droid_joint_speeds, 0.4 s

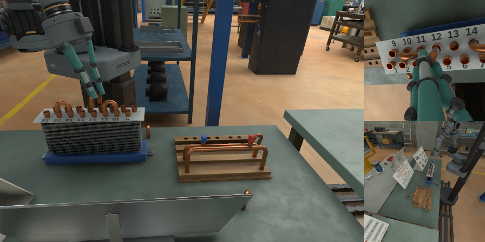R joints 17 -86 8 125 8 31 -11, 308 313 219, 0 36 -93, 86 -48 -18, 18. Torso joints 754. Base. Camera 773 774 483, -80 -34 -49, -41 91 3

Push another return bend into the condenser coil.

[0.02, -0.01, 0.03, 0.02, 0.09, -0.06, -0.07, 0.89, 0.000, 0.000, 0.000, 0.000]
